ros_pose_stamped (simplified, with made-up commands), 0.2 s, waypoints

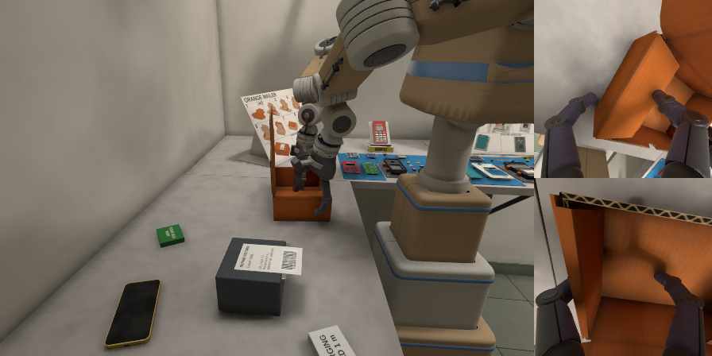R 401 -94 21, 16 -1 -99, -15 99 -3, 88, tips 0 -52 146, 0 52 147. L 374 89 64, 23 -22 -95, 57 -76 31, 78, tips 0 49 146, 0 -46 147. Base. Camera 414 800 412, 9 -92 -38, -100 -9 -1
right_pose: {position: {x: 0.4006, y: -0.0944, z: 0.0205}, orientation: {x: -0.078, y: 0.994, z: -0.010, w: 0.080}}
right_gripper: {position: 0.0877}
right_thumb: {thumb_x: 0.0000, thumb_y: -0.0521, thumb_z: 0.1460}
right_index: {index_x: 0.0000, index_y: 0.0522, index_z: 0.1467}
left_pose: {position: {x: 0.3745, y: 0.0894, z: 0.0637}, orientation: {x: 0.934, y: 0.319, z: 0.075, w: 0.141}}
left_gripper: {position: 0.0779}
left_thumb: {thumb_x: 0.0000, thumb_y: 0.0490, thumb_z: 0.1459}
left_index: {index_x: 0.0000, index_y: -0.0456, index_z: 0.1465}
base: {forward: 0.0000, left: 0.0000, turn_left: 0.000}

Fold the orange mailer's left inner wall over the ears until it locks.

right_pose: {position: {x: 0.3992, y: -0.1001, z: 0.0131}, orientation: {x: -0.081, y: 0.993, z: -0.030, w: 0.078}}
right_gripper: {position: 0.0727}
right_thumb: {thumb_x: 0.0000, thumb_y: -0.0527, thumb_z: 0.1460}
right_index: {index_x: 0.0000, index_y: 0.0375, index_z: 0.1483}
left_pose: {position: {x: 0.3753, y: 0.0873, z: 0.0593}, orientation: {x: 0.929, y: 0.339, z: 0.074, w: 0.131}}
left_gripper: {position: 0.0546}
left_thumb: {thumb_x: 0.0000, thumb_y: 0.0370, thumb_z: 0.1459}
left_index: {index_x: 0.0000, index_y: -0.0276, index_z: 0.1445}
base: {forward: 0.0002, left: -0.0001, turn_left: 0.000}
